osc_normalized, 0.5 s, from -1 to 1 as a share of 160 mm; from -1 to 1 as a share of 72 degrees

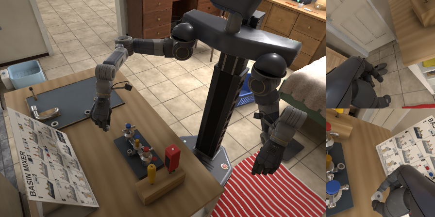R 583 -239 966, 0 0 -100, 87 50 0, 6, tips 16 32 124, 16 60 125, 7 45 63, -10 43 56, -22 42 51. L 346 349 956, 0 0 -100, -100 0 0, 18, tips 15 -24 125, 15 -69 125, 6 -44 74, -10 -40 66, -22 -39 59. Base. Camera 937 320 1693, -58 -43 -70, -62 78 4

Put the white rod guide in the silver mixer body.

[-0.039, 0.656, -0.132, 0.005, 0.002, 0.151, 1.00, 0.000, 0.000, 0.000, 0.000, 0.000, 0.000, 0.000, 0.000, 0.000, 0.000, 0.000, 0.000, 0.000, 0.000, 0.000, 0.000, 0.002, 0.000, 0.000, 0.000, 0.000, 0.64, 0.000, 0.000, 0.000, 0.000, 0.000, 0.000, 0.000, 0.000, 0.000, 0.000, 0.000, 0.000, 0.000, 0.000, 0.000, 0.000, 0.000, 0.000]
